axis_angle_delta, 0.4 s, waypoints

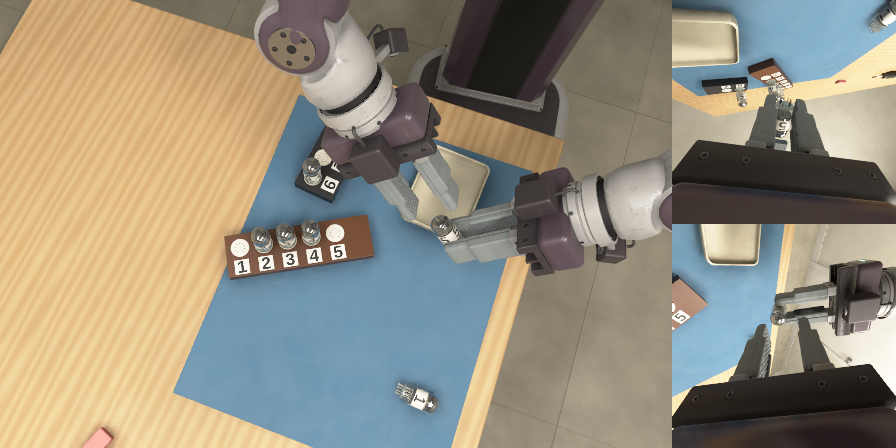R 477 -144 169, 27 62 -74, -25 79 57, 35. L 495 -96 112, 24 -77 -60, 93 1 36, 21. Camera 691 -184 756, -27 -7 -96, -24 97 -1

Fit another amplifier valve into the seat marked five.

right position: 0.2 0.1 -0.2; rotation: 0.37 -0.93 -0.04 0.6
left position: -0.2 0.0 0.2; rotation: -0.98 0.10 -0.19 1.7; gripper: 1.5
